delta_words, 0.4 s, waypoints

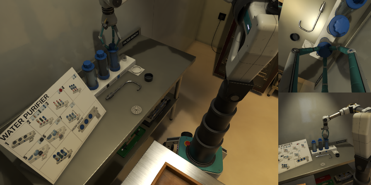R -153 679 971, 0 100 0, -80 0 61, 33, tips 0 -23 198, 20 11 199, -19 13 198. Base. Camera 884, 0 74 67, 100 0 0

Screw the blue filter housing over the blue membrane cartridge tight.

R right 1 cw 55 close 14t500523492i469485488m524477489 B500500500
